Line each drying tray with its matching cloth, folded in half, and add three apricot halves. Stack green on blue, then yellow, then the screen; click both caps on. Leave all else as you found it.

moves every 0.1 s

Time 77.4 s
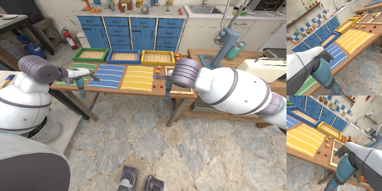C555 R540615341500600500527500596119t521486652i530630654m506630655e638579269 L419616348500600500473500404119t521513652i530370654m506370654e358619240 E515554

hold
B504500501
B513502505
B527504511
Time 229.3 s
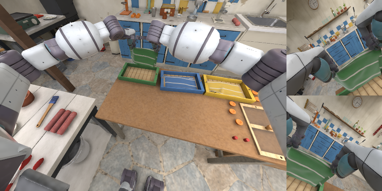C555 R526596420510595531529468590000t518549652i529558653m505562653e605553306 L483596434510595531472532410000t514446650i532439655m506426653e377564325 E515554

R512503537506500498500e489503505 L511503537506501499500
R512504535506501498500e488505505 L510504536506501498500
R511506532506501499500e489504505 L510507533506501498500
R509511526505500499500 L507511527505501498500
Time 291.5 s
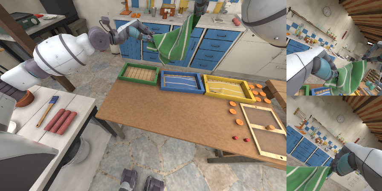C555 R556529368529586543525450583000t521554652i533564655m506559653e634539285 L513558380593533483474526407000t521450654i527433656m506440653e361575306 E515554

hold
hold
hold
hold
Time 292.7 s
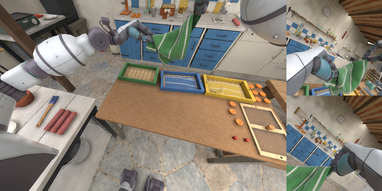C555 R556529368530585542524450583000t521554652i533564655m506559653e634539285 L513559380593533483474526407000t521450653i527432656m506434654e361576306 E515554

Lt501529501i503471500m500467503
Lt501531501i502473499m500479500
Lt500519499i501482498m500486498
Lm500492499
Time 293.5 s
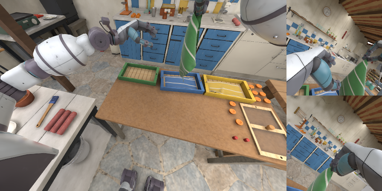C555 R556529368530585542524450583000t521554652i533564655m506559653e634539285 L513559380593533483474526407063t521484653i530400655m506400655e361576306 E515554

hold
hold
hold
hold
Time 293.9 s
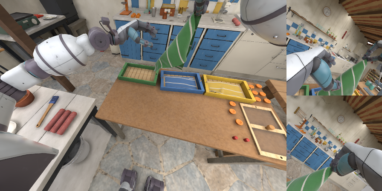C555 R556529368530585542524450583000t521554652i533564655m506559653e634539285 L513559380593533483474526407063t521484653i530400655m506400655e361576306 E515554

hold
hold
hold
hold
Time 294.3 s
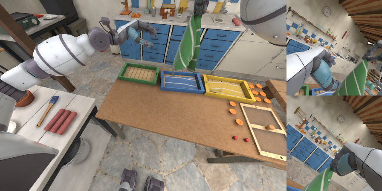C555 R556529368530585542524450583000t521554652i533564655m506559653e634539285 L513559380593533483474526407063t521484653i530400655m506400655e361576306 E515554

hold
hold
hold
L499501500500501499500
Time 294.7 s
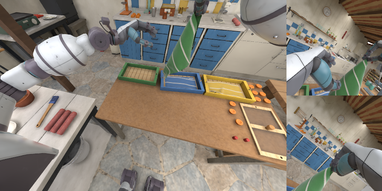C555 R556529368530585542524450583000t521554652i533564655m506559653e634539285 L513559380593533483473526407063t521484653i530400655m506400655e361576306 E515554

L499502500499501499500
L496506500498500499500
L494508500498500499500
L491512500497501498500
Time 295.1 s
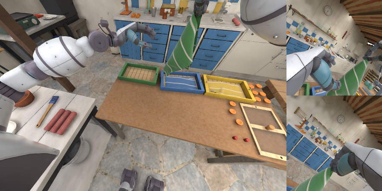C555 R556529368530585542524450583000t521554652i533564655m506559653e634539285 L511561379593531481473524407063t521484653i530400655m506400655e360576305 E515554

L490513500496501498500
L489515500495501497500
L489514500496501497500
L490514500496501498500
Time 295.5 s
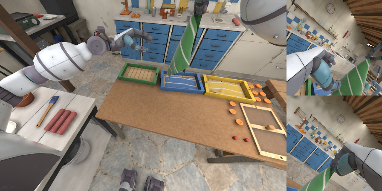C555 R556529368530585542524450583000t521554652i533564655m506559653e634539285 L507566379594527478473519406063t521484653i530400655m506400655e358579301 E515554

L492510500497501498500
L495506499
L498503499
L500501500
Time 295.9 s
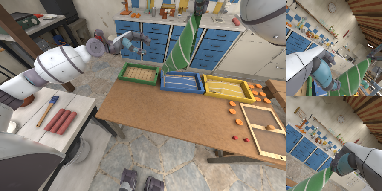C555 R556529368530585542524450583000t521554652i533564655m506559653e634539285 L505569379594525477472518406063t521484653i530400655m506400655e357581299 E515554

hold
hold
hold
hold
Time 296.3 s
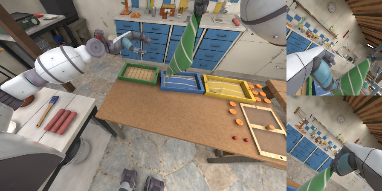C555 R556529368530585542524450583000t521554652i533564655m506559653e634539285 L505569379594525477472518406063t521484653i530400655m506400655e357582299 E515554

hold
hold
hold
hold
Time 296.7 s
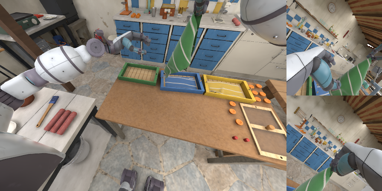C555 R556529368530585542524450583000t521554652i533564655m506559653e634539285 L505569379594525477472518406063t521484653i530400655m506400655e357582299 E515554

hold
hold
hold
hold
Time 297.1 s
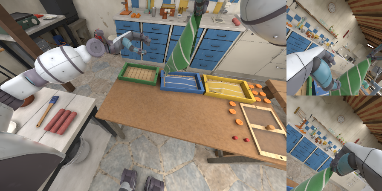C555 R556529368530585542524450583000t521554652i533564655m506559653e634539285 L505569379594525477472518406063t521484653i530400655m506400655e357582299 E515554

hold
hold
hold
hold
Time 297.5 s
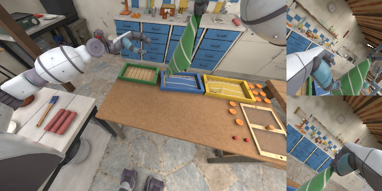C555 R556529368530585542524450583000t521554652i533564655m506559653e634539285 L505569379594525477472518406063t521484653i530400655m506400655e357582299 E515554

hold
hold
hold
hold
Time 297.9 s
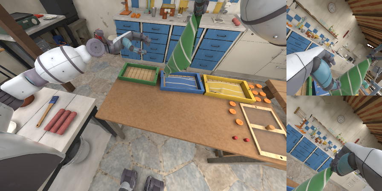C555 R556529368530585542524450583000t521554652i533564655m506559653e634539285 L505569379594525477472518406063t521484653i530400655m506400655e357582299 E515554

hold
hold
hold
hold
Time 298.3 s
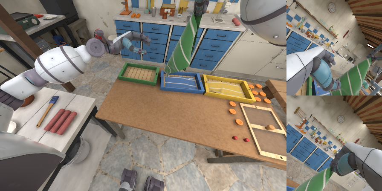C555 R556529368530585542524450583000t521554652i533564655m506559653e634539285 L505569379594525477472518406063t521484653i530400655m506400655e357582299 E515554

hold
hold
hold
hold
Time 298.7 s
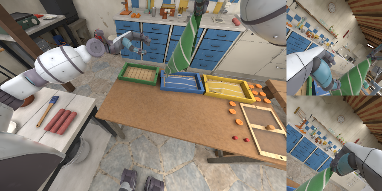C555 R556529368530585542524450583000t521554652i533564655m506559653e634539285 L505569379594525477472518406063t521484653i530400655m506400655e357582299 E515554

hold
hold
hold
hold
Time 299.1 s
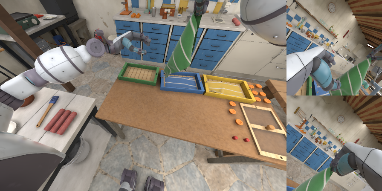C555 R556529368530585542524450583000t521554652i533564655m506559653e634539285 L505569379594525477472518406063t521484653i530400655m506400655e357582299 E515554

hold
hold
hold
hold
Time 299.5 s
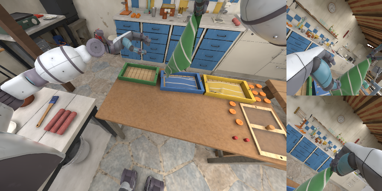C555 R556529368530585542524450583000t521554652i533564655m506559653e634539285 L505569379594525477472518406063t521484653i530400655m506400655e357582299 E515554

hold
hold
hold
hold
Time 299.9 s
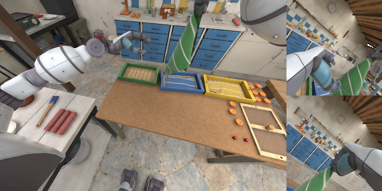C555 R556529368530585542524450583000t521554652i533564655m506559653e634539285 L505569379594525477472518406063t521484653i530400655m506400655e357582299 E515554

hold
hold
hold
hold
hold
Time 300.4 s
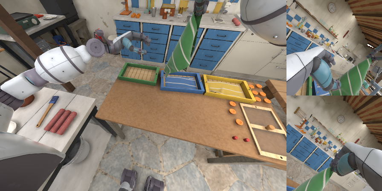C555 R556529368530585542524450583000t521554652i533564655m506559653e634539285 L505569379594525477472518406063t521484653i530400655m506400655e357582299 E515554

hold
hold
hold
hold
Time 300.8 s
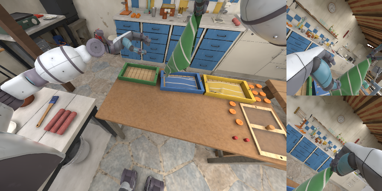C555 R556529368530585542524450583000t521554652i533564655m506559653e634539285 L505569379594525477472518406063t521484653i530400655m506400655e357582299 E515554

hold
hold
hold
hold
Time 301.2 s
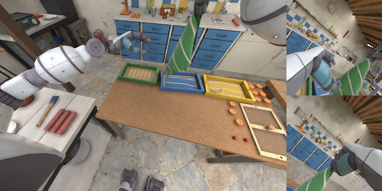C555 R556529368530585542524450583000t521554652i533564655m506559653e634539285 L505569379594525477472518406063t521484653i530400655m506400655e357582299 E515554

hold
L501501500499500501500
L502503500t500504500i500497500m500497500
L506506500499499503500t500507500i500493500m500493500
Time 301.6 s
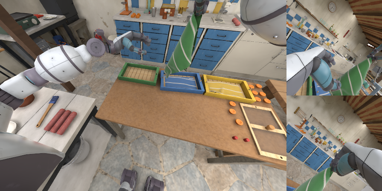C555 R556529368530585542524450583000t521554652i533564655m506559653e634539285 L506569379594526477472517405067t521486653i530398655m506398655e357581299 E515554

L510512499499499505500t500510500i500490500m500490500
L515514499499499508500t500511500i500489500m500490500
L517518499498500509500t500511500i500490500m500490500
L519519499498499510500t500511500i500490500m500489500e510494515
